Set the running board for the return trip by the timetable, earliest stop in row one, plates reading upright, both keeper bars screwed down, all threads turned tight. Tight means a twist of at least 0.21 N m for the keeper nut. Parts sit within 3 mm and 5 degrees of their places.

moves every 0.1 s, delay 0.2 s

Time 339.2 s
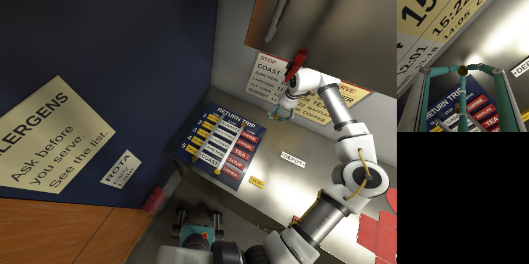C563 R595685366509599507496507400023t500483699i515509699m484509699e609620274

R451498506491433497500e475503523
R451499507490434498500
R451499507490434499500
R450499506491433499500m507494498
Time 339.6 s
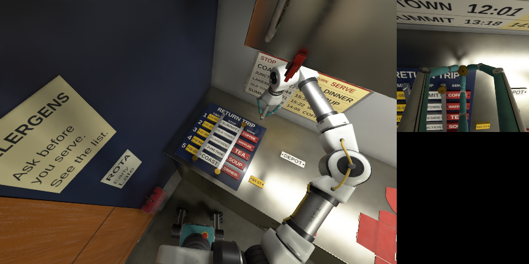C563 R579685370510599503567496426023t500483699i515509699m484509699e600620282

R451499506491433500500
R451499506491433500500
R451498506491433501500
R450499507491433501500
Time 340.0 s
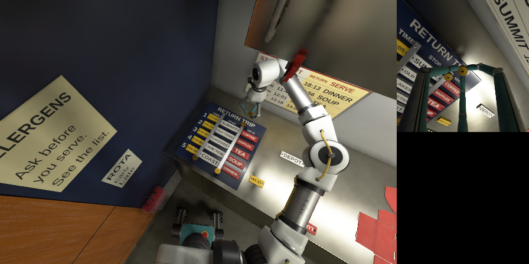C563 R561686373509600499599491506023t500482699i515509699m484508699e591622290

R451499507491434502500
R451499506490434502500
R452500506490434503500i493495497m508496497
R453501506491437503500
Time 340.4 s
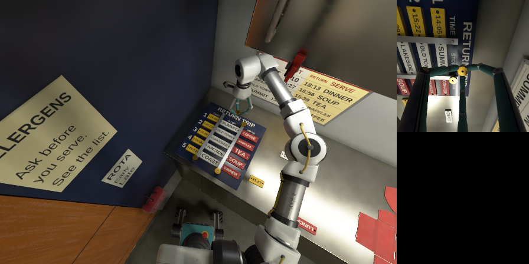C563 R545686375510599495567497574023t500482699i515509699m484508699e578624297

R462506504493449503500
R473510502495464503500
R485509501497480502500
hold
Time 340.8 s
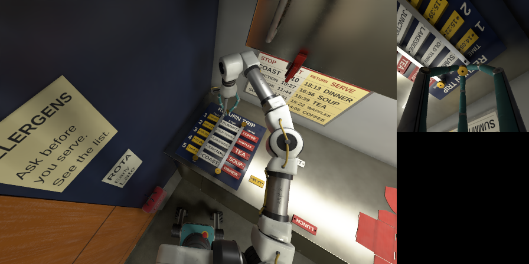C563 R534688376510599492520505598023t500482699i515509699m484509699e566627302

R497501499500497500500
hold
hold
hold
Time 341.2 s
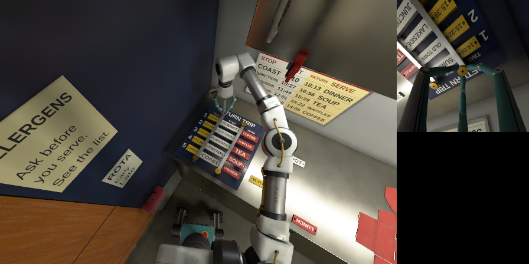C563 R533689377510599492512507599023t500482699i515509699m484509699e565628302

R500500499500499500500
R500502499
R500504499
R500506499
R499506498
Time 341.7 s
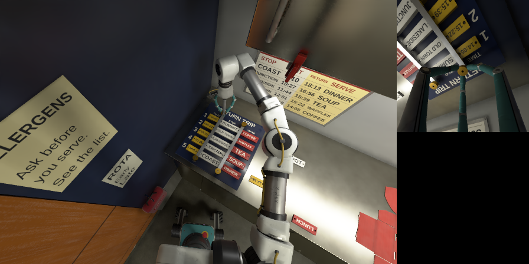C563 R533690377510599492511507599023t500482699i515509699m484509699e565628302

R499506498
R499504498
hold
hold
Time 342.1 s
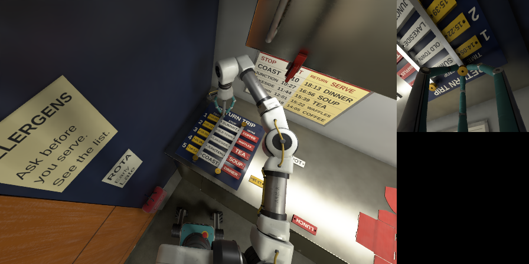C563 R533693377510599492511507599023t500482699i515509699m484509699e566629302

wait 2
Rt500503500i496497499m503497499
R499499499501499500500t500501500i499500500m500500501
R500499498502494502500t500499500i501501500m499501500e506497500
R500499498502489504500t500498500i501501500m499501500
R501499498503485506500t500498499i502501499m499501499
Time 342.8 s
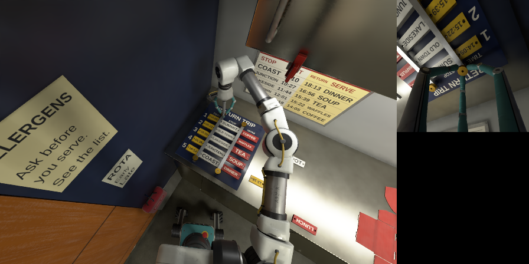C563 R533693377510599493509506599025t500481699i516509699m483509700e567629302

R501498497503483507500i502501500m498501500
R501498497503482507500t500499500
R500499497503483506500t500499500
R500500498503488504500t500498500i501500500m499501500
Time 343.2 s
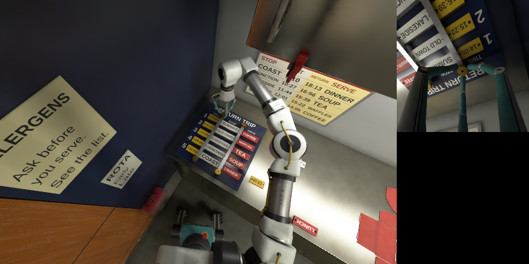C563 R533692376504600497493503600029t500479699i518511699m482510699e574628299

Rt500499500
hold
Ri501501500
hold
